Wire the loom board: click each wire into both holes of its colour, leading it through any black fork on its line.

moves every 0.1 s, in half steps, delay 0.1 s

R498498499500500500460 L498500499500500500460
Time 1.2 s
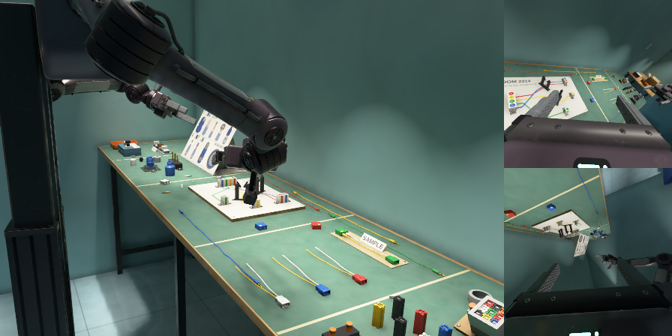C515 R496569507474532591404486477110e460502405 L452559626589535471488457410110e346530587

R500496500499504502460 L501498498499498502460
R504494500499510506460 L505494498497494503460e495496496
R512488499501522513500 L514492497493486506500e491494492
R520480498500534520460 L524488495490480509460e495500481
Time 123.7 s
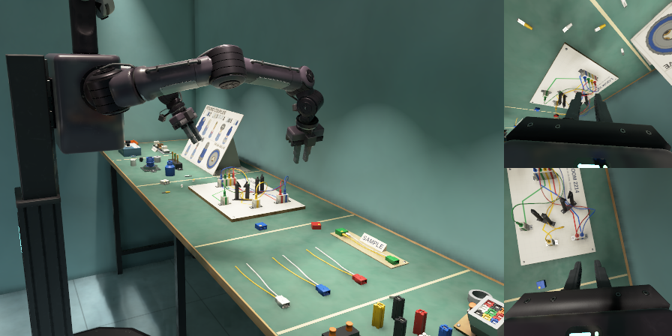C515 R545590601495592540592489537024e486513528 L452590675554584492543481588024e343523702

R500502500
hold
hold
R498498499
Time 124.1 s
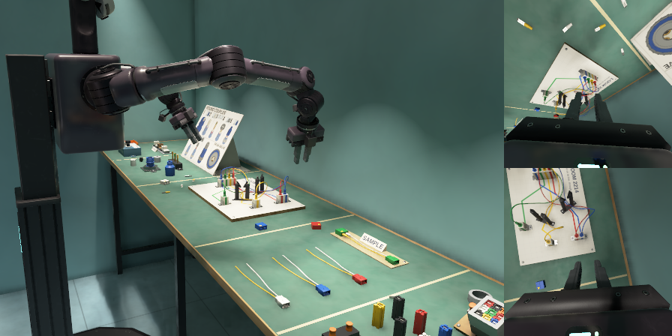C515 R545590601495592540592489537024e486513528 L452590675554584492543481588024e343523702

hold
hold
hold
hold
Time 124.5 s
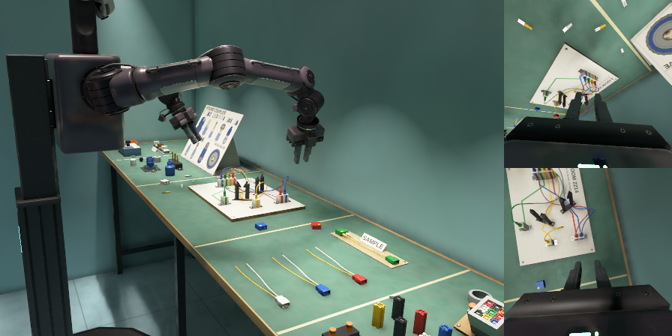C515 R545590601495592540592489537024e486513528 L452590675554584492543481588024e343523702

hold
hold
hold
hold
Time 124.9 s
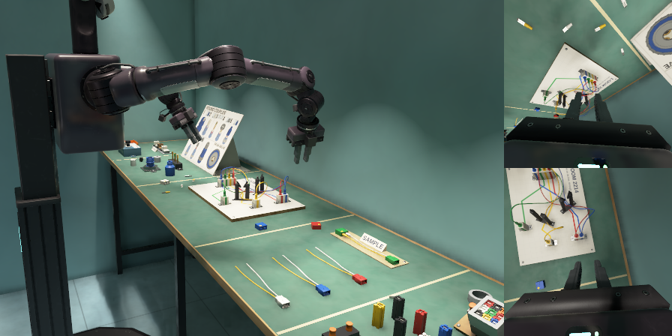C515 R545590601495592540592489537024e486513528 L452590675554584492543481588024e343523702

done
